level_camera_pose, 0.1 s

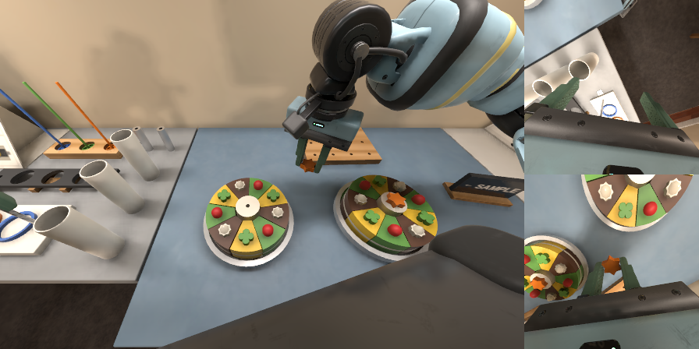R 98 264 254, -1 100 0, -87 -1 49, 30. L -363 188 68, 1 100 -1, -62 0 -79, 110. Base. Head -16 50. Camera 382, 0 77 64, 100 0 0
R525566314499600500413499549030 L409547267501600499438500421110 B500500500 E500500

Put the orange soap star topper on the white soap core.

R510566305499600500413499549025
